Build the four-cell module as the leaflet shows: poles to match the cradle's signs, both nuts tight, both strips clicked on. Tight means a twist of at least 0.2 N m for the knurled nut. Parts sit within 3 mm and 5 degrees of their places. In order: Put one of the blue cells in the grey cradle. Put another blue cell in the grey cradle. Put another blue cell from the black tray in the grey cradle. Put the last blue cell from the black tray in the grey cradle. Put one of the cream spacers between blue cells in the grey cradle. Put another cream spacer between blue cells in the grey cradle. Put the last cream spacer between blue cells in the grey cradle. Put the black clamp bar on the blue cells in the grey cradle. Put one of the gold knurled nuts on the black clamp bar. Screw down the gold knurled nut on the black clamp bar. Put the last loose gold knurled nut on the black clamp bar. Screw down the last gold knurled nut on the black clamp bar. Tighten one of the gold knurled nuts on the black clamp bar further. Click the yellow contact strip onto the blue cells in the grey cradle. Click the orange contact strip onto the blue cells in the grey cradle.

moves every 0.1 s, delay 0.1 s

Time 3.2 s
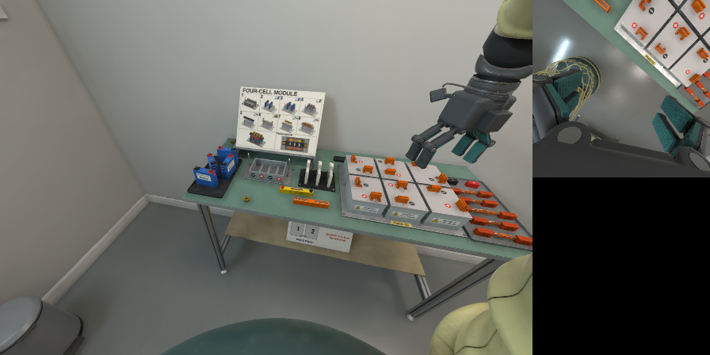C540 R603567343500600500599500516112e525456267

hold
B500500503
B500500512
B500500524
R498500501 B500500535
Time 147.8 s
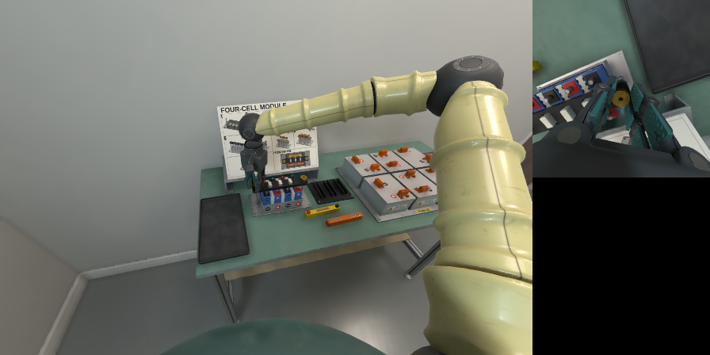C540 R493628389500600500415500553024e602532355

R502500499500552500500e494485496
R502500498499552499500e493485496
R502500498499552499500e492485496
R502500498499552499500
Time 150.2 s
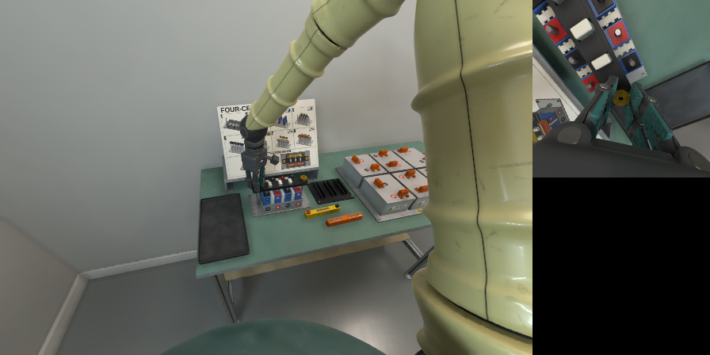C540 R493628390499600500442500419022e550482329

hold
hold
R503500498499499499514
R503500498499499499511
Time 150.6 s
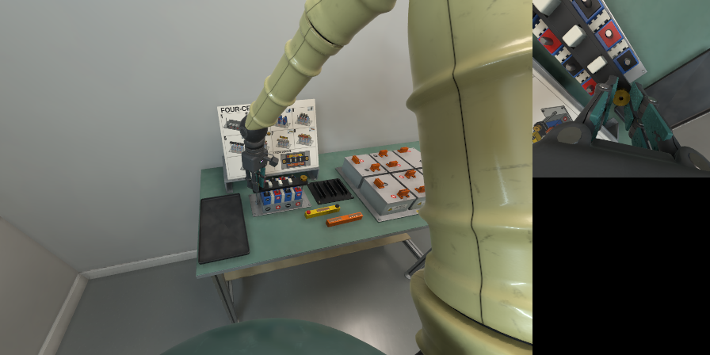C540 R493628390499600501436500424022e546481327

hold
hold
R498500500500496499500
R499500500500477500500
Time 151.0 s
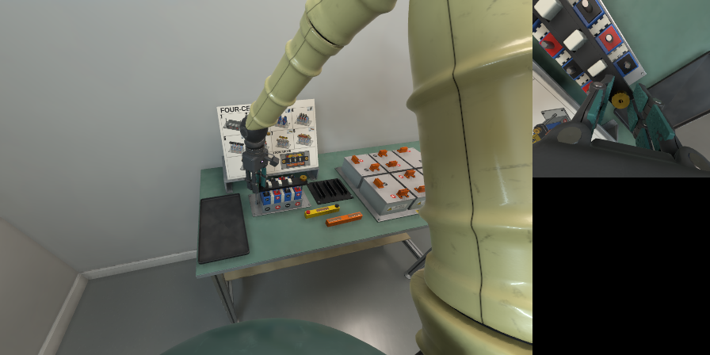C540 R493628389500600500437500423033e546481328

R500500499500456500500
R501500500500447500500e537514517
R500500500499446500500
R499500500499446500500e539520519
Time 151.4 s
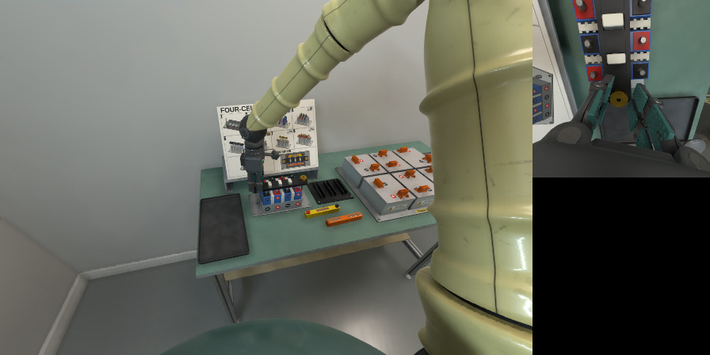C540 R493628389500600500496500400033e556485332

R499500500500446500500
R500500500500446500500e535523516
R499500499499446500500
R500500500499446500500e531525515
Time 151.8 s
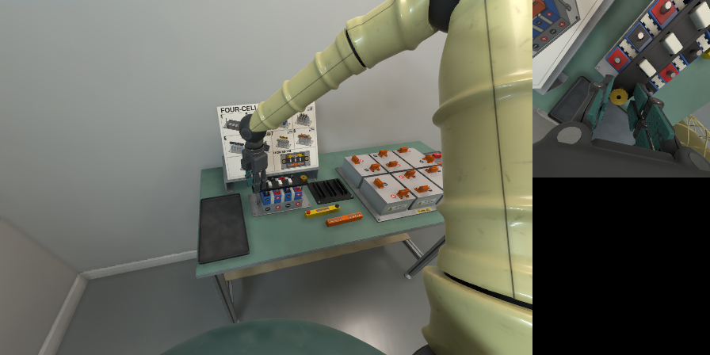C540 R493628389500600500571500430033e572494340

R500500500499446500500
R500500500499447500500e526525513
R499500500500446500500
R499500500500446501500e521524510
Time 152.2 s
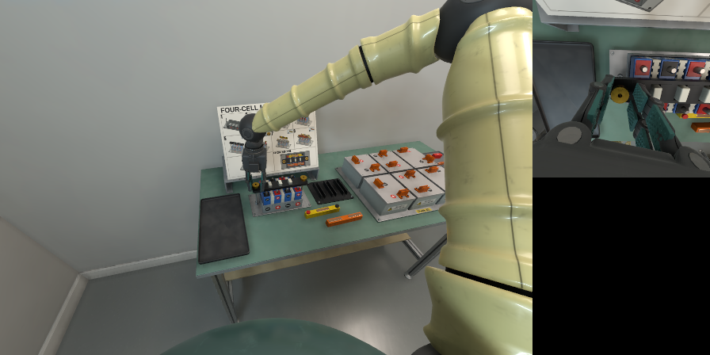C540 R494628389500600500600500505033e584505346

R498500499499446500500
R499500499499446500500e516523509
R499500500500445500500
R500500500500447500500e514521507
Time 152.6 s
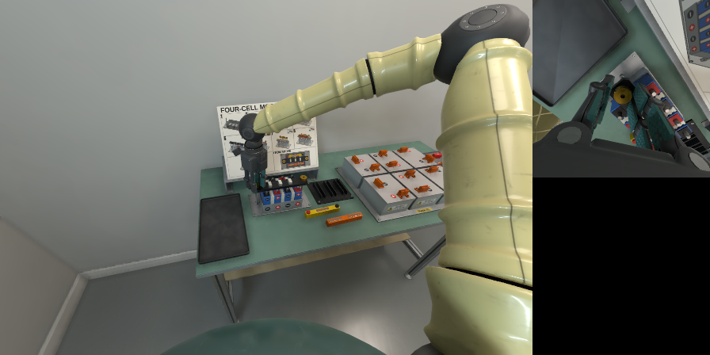C540 R493628389500600500563500577033e592514350

R500500499500448500500
R500500500499448500500e511518506
R499500500500448500500e510518506
R499501500500449500500
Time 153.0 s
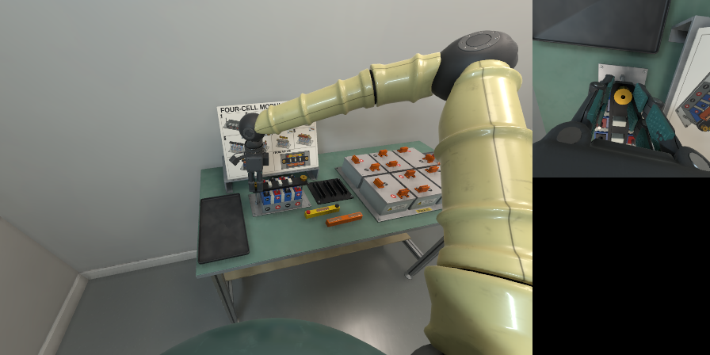C540 R493628389500600500489500599033e597523353

R500500500500449500500e508517505
R499499499500448500500
R500500499500448500500e507515504
R500500500500448500500
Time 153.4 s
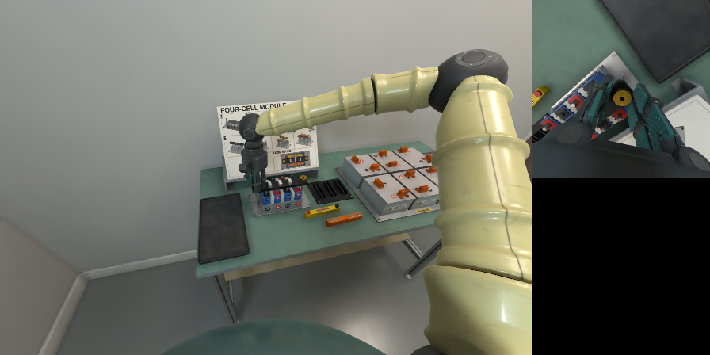C540 R493628389500600500421500562033e601530355

R499500500499449500500e505515504
R499500500500460500500
R500500500500481500500
hold
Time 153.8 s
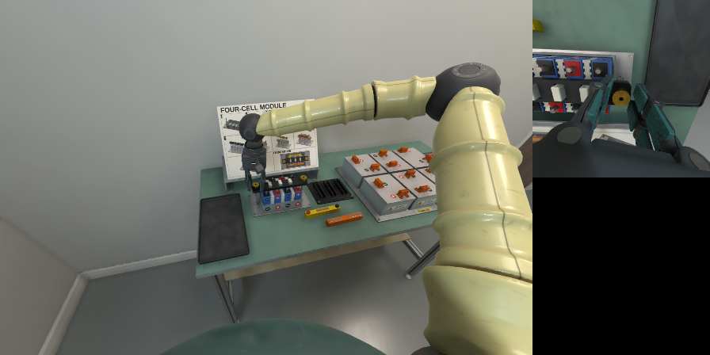C540 R493628389500600500400500501033e603535356

hold
hold
R500500500500500500467
hold
hold
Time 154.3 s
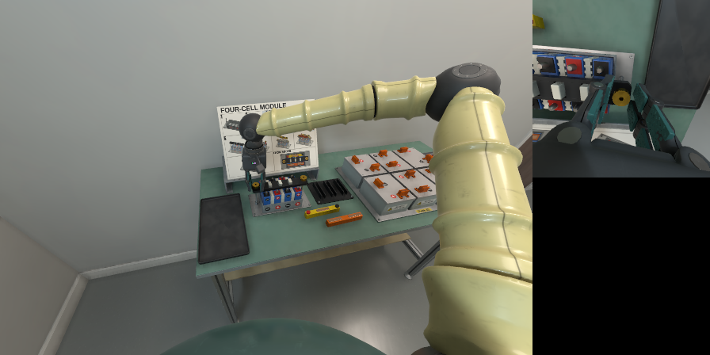C540 R493628389500600500400500501031e603536356

hold
R501500500500512500500
R501500500500533500500e497493498
R501500499500548499500e496490498
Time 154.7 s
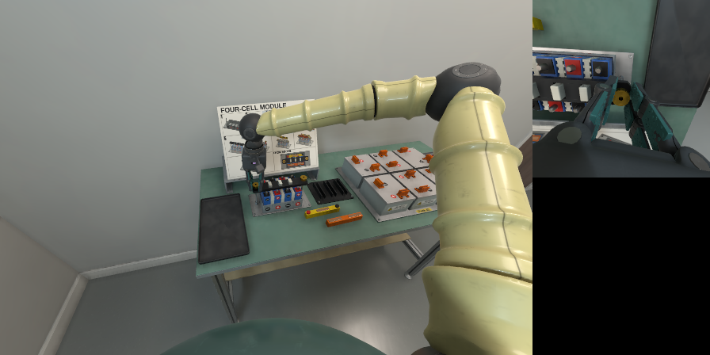C540 R493628389499600500400499508023e603535356

R501500499500553499500
R502500499500553499500e493485496
R502500499500553499500
R502500499500553499500e493484495
